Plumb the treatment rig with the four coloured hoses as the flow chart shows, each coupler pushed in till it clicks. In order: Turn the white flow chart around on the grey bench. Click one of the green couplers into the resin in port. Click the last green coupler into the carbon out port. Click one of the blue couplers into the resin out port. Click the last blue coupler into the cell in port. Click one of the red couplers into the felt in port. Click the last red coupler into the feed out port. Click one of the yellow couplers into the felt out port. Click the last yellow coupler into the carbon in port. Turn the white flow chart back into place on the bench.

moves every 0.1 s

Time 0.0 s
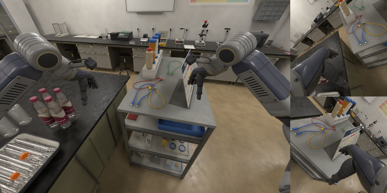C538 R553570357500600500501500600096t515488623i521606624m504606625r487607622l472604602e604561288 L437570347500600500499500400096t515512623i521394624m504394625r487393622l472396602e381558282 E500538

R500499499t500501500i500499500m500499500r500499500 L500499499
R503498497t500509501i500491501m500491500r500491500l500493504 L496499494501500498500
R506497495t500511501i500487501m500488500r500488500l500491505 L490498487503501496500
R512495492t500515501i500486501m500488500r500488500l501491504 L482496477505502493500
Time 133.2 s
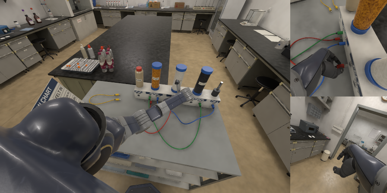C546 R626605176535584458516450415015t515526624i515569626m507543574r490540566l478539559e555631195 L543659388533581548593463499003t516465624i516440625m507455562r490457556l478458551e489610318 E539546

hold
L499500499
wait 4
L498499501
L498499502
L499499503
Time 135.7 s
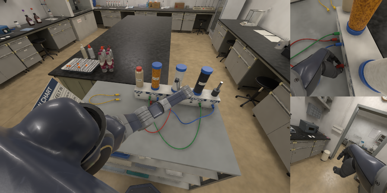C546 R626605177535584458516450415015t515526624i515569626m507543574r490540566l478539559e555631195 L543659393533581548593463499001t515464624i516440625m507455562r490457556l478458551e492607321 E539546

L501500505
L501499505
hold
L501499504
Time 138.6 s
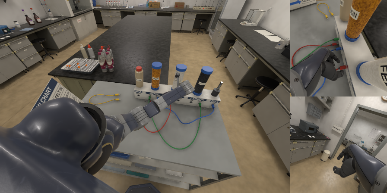C546 R626605176534584457516450415015t515526624i515569626m507543574r490540566l478539559e555631195 L541647391536581546593464490016t515474625i515431625m507456573r490460562l478461556e486608322 E539546

L483489491501521502500m499500502r500500502
L481495491501528503500r500500502l500500502
L480499491502532503500m500500501r500500502
L480500491503534503500r500500502e459519482
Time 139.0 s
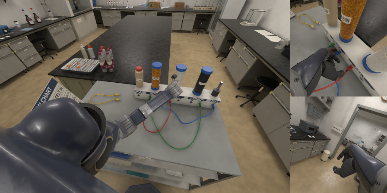C546 R626605176534584458516450415015t515526624i515569626m507543574r490540566l478539559e555631195 L533645386550582529581469450016t515474625i515431625m506456574r490460565l478461559e471618317 E539546

L480500491504535503500l501500501e461516480
L480500492504536503500r500500501
L480501492504536502500
L481501492504536502500
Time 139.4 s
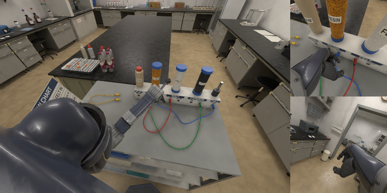C546 R626605176535584458516450415015t515526624i515569626m507543574r490540566l478539559e555631195 L525645382556583504544475413015t515474625i515431625m507456574r490460566l479461559e456624307 E539546

L481500491504535501500
L481500491504535501500e479502489
L481500492505536500500e479498496
L481501492504536499500
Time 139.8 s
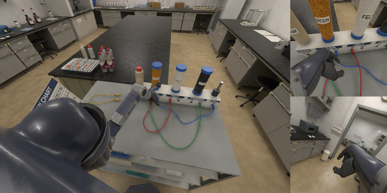C546 R626605177535584458516450415015t515526624i515569626m507543574r490540566l478539559e555631195 L517646378551584480492482402015t515474625i515431625m507456574r490460566l479461559e447626301 E539546

L482500491504536499500
L482500491504536498500
L482500491504536497500
L483500490503536497500
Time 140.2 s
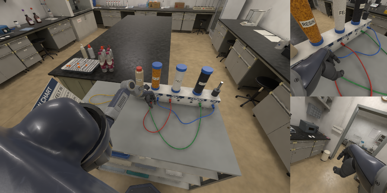C546 R626605177535584457516450415015t515526624i515569626m507543574r490540566l478539559e556631195 L509646373537584461441488420015t515474625i515431625m507456574r490460566l479461559e440622305 E539546

L483500490503536497500
L484500490503536496500
L484500490502535496500e496478528
L484500490501535496500
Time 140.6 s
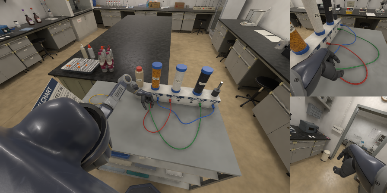C546 R626605176535584457516450415015t515526624i515569626m507543574r490540566l478539559e555631195 L501647369516584449408495462015t515474625i515431625m507456574r490460566l479461559e438614316 E539546

L484502490501533496500
L486504490500530497500
L490508490500523498500
L493512491500515498500
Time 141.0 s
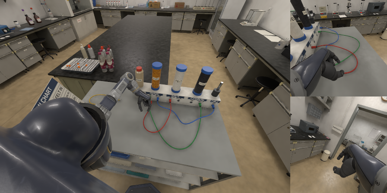C546 R626605176535584457516450415015t515526624i515569626m507543574r490540566l478539559e555631195 L495650364499584445400499501015t515474625i515431625m507456574r490460566l479461559e441607325 E539546

L496516492500508499500
L498517493
L499514495
L499510497
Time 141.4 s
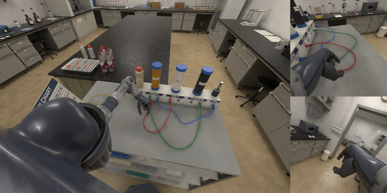C546 R626605176535584457516450415015t515526624i515569626m507543574r490540566l478539559e555631195 L494656362497584445400500506015t515474625i515431625m507456574r490460566l479461559e442608324 E539546

L500505498
L500501498
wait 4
L500499499
hold
hold
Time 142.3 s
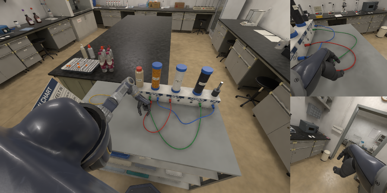C546 R626605176535584457516450415015t515526624i515569626m507543574r490540566l478539559e555631195 L494657362497584446400500505015t515474625i515431625m507456574r490460566l479461559e442609324 E539546

L500500497t501494500i500505500
L499503495
L498506492500498500500t500495500i500505500
L498508490t500496499i500504499
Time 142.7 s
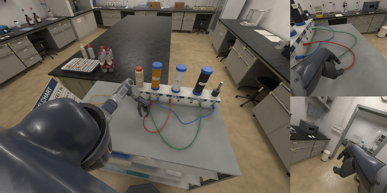C546 R626605176535584457516450415015t515526624i515569626m507543574r490540566l478539559e555631195 L494659360498584445400500504007t515469625i515436626m507456574r490460566l479461559e442610322 E539546

L498509489500498500500t501488496i502512496m500500498r500500498l500500498
L498510489500497500500t500496499i500504499m500500499r500500499l499500500
L498510491t500492498i501508498m500500497r500500498l500500498
L499509493t501490496i502510496m500500497r500500497l501500497
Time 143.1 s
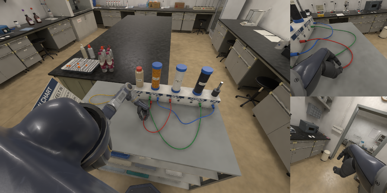C546 R626605176535584457516450415015t515526624i515569626m507543574r490540566l478539559e555631195 L493664356499584445400500501000t516460622i517445623m507456572r490460564l478461558e440614317 E539546

L499508495t499506502i499495502m500500502r500500501l501500501
L499507496m500500502l500500502e497501498
L499505497r500500502l500500502e497500499
L500503498t500504501m500500501r500500501l500500501
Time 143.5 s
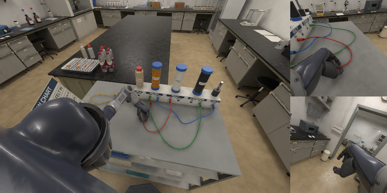C546 R626605176535584457516450415015t515526624i515569626m507543574r490540566l478539559e556631195 L493667355499584445400500501004t515467624i515439625m507456574r490460565l479461559e440615316 E539546

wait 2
Lt500501500
hold
L499500499
L497500499t499501500
L495500499i500499500
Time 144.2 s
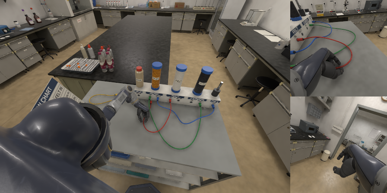C546 R626605177535584457516450415015t515526624i515569626m507543574r490540566l478539559e556631195 L492667355499584445400500501005t516468624i515439626m507456574r490460566l479461559e440615316 E539546

L490500500t499502500
L486500500
L482500501
L479500501
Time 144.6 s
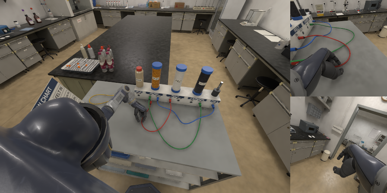C546 R626605177535584457516450415015t515526624i515569626m507543574r490540566l478539559e556631195 L487667355499584445400500501006t515468624i515438626m507456574r490460566l479461559e438614315 E539546

L478500501
L478500501t499501501
L478500501
L478500501
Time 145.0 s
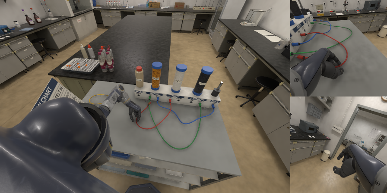C546 R626605177535584457516450415015t515526624i515569626m507543574r490540566l478539559e556631195 L477667356499584445400500501005t516467624i515438626m507456574r490460566l479461559e435613315 E539546

L478500501t498502501i500501500
L478500501
L478500501t498503500
L479499500
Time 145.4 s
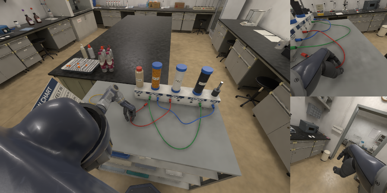C546 R626605177535584457516450415015t515526624i515569626m507543574r490540566l478539559e556631195 L468667357499584445400500501005t516467625i515438626m507456574r490460566l479461559e432612315 E539546

L483497500
L488494501t498502500
L493490502t500499500
L497485503t501498500e495493503
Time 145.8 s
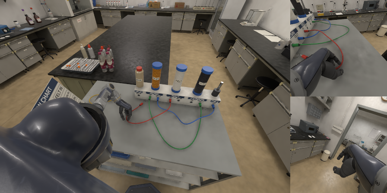C546 R626605177535584457516450415015t515526624i515569626m507543574r490540566l478539559e556631194 L462664358499584445400500501008t514470625i515438626m507456574r490460566l479461559e430610315 E539546

L499480506e495491506
L499477509
L499476511
L500478510
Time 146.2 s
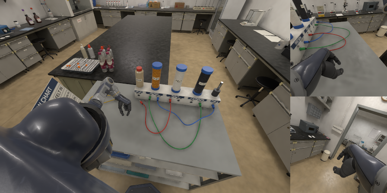C546 R626605177535584457516450415015t515526624i515569626m507543574r490540566l478539559e556631195 L462655362499584446400500501006t515468625i516438626m507456574r490460566l479461559e429606319 E539546

L500482508
L499488505
L499493502
hold
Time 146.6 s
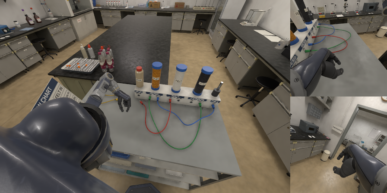C546 R626605176535584457516450415015t515526624i515569626m507543574r490540566l478539559e556631195 L461649365499584445400500501006t515468625i516438626m507456574r490460566l479461559e429603321 E539546

hold
hold
L500495500t500507500i499493500
L500489503
L500482506500499500500
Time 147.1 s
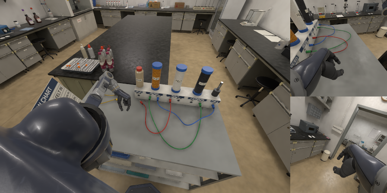C546 R626605176535584457516450415015t515526624i515569626m507543574r490540566l478539559e556631195 L461647366499584445400500501013t515473625i515434626m507456574r490460566l479461559e429603322 E539546

L500477507500498500500i500498500
L499472506501494500500e491491501
L498469503501489500500e482491494
L497467498500481500500e473496482
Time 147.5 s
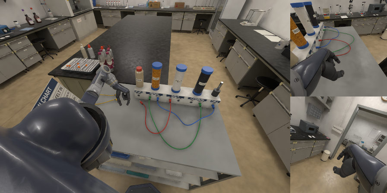C546 R626605176535584457516450415015t515526624i515569626m507543574r490540566l478539559e555631194 L461636369504584446400500492016t514475625i515432626m507456574r490460566l479461559e424599322 E539546

L496465493500473499500e472506470
L495464489500468499500e478516462
L496464487500465499500e485520459
L497465487499464500500e493521461
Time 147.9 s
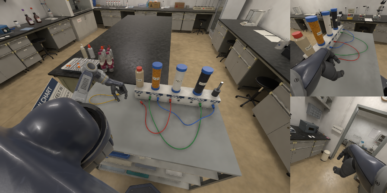C546 R626605176535584457516450415015t515526624i515569626m507543574r490540566l478539559e556631195 L461620366529584455415500447016t514475625i515432626m507456574r490460566l479461559e414604306 E539546

L497464487499464500500e500521466
L499467488500464499500e506521471
L502473490500464499500e520526481
L508484495499464500500e534530489
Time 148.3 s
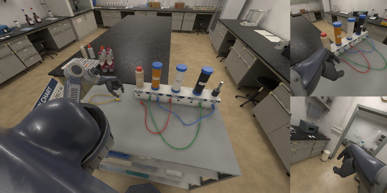C546 R626605177535584457516450415015t515526624i515569626m507543574r490540566l478539559e556631195 L461606363549584477456501410016t514475625i515432626m507456574r490460566l479461559e418615294 E539546

L516497501499464500500e542529493
L522508507499464500500e542526489
L526514510499464500500e538521486
L529517511500465500500e535517486
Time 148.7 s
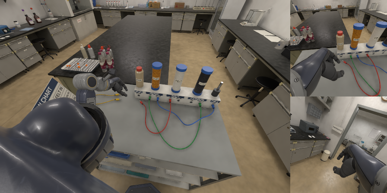C546 R626605177535584457516450415015t515526624i515569626m507543574r490540566l478539559e556631195 L469608366554584506511499401016t514475625i515432626m507456574r490460566l479461559e436626289 E539546

L529518511500465500500
L529519511500464501500
L530519512500464501500
L529521512500464501500
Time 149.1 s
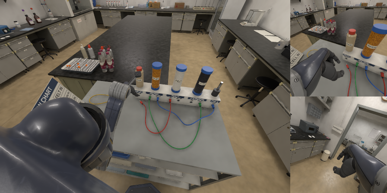C546 R626605177535584458516450415015t515526624i515569626m507543574r490540566l478539559e556631195 L482616373543584533561499421016t514475625i515432626m507456574r490460566l479461559e447630288 E539546

L525523513501463501500e510492534
L519525513501463500500e513489538
L512528513501464500500e519488536
L508531513500464500500e524488533
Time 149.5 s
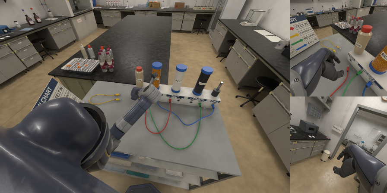C546 R626605177535584457516450415015t515526624i515569626m507543574r490540566l478539559e555631195 L490628379518584551594500466016t514475625i515432626m507456574r490460566l479461559e453626303 E539546

L506532512500464500500e529487531
L505532512500466499500e533487525
L503531512500469499500e538488516
L502530509500476500500
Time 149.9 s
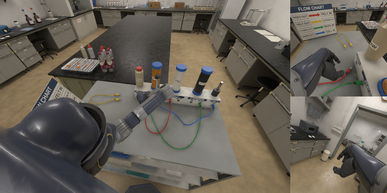C546 R626605176535584458516450415015t515526624i515569626m507543574r490540566l478539559e555631195 L491642385490584554598500518016t514475625i515432626m507456574r490460566l479461559e468620313 E539546

L501528507500485500500
L498524506500492499500
L497520505500497499500
L497516503500499500500
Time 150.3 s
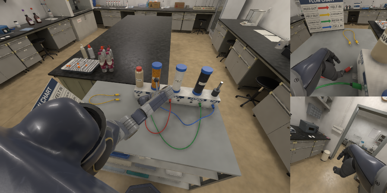C546 R626605176535584458516450415015t515526624i515569626m507543574r490540566l478539559e555631195 L491654388482584552594500533016t514475625i515432626m507456574r490460566l479461559e474618316 E539546

L499510502
L499504501
hold
L499500499
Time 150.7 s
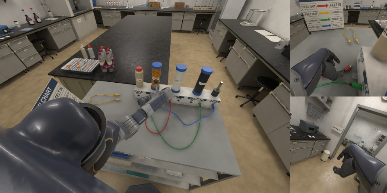C546 R626605176535584457516450415015t515526624i515569626m507543574r490540566l478539559e555631195 L491657389482584552594500533016t514475625i515432626m507456574r490460566l479461559e474618316 E539546

hold
hold
L499501501
L498503504
L498506506
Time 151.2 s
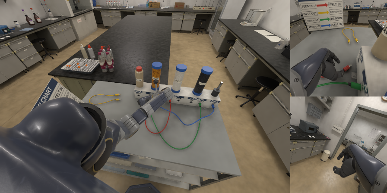C546 R626605176535584458516450415015t515526624i515569626m507543574r490540566l478539559e555631195 L491658391482584552594500533016t514475625i515432626m507456574r490460566l479461559e475617316 E539546

L498508508
L498509509500499500500
L498510509
L498509507
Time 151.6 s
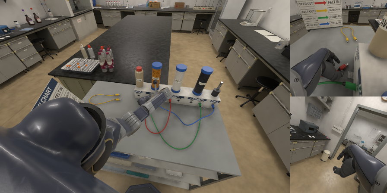C546 R626605176535584457516450415015t515526624i515569626m507543574r490540566l478539559e555631195 L490663395481584551594501534016t514475625i515432626m507456574r490460566l479461559e477615318 E539546

L498509504
L498508503
L498507502
L498505501
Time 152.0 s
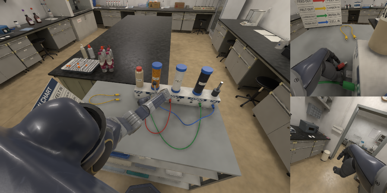C546 R626605176535584458516450415015t515526624i515569626m507543574r490540566l478539559e555631195 L490666396481584551594500534016t514475625i515432626m507456574r490460566l479461559e478614320 E539546

L499503501
hold
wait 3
Lt500494500i500506500
hold
